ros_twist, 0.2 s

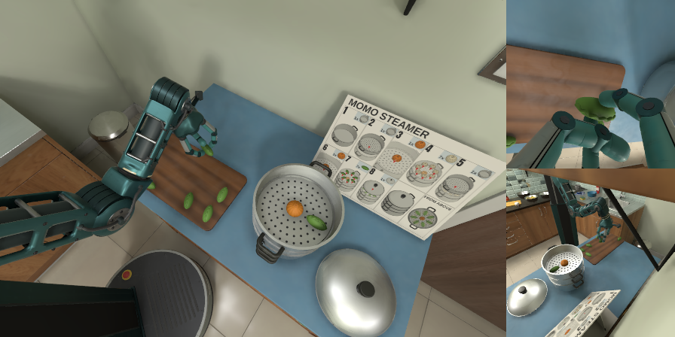R 488 256 154, 24 -18 -95, 20 -95 23, 31, tips 0 30 107, 18 10 152, -18 10 152. Base. Camera 437 -174 739, 23 44 -87, 90 -44 1

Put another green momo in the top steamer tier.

twist: {linear: {x: 0.091, y: -0.262, z: 0.184}, angular: {x: 0.20, y: -0.45, z: -0.51}}
gripper: {position: 0.016}
thumb: {thumb_x: 0.000, thumb_y: 0.000, thumb_z: 0.000}
index: {index_x: 0.000, index_y: 0.000, index_z: 0.000}
middle: {middle_x: 0.000, middle_y: 0.000, middle_z: 0.000}
cmd_vel: {linear: {x: 0.000, y: 0.000}, angular: {z: 0.00}}
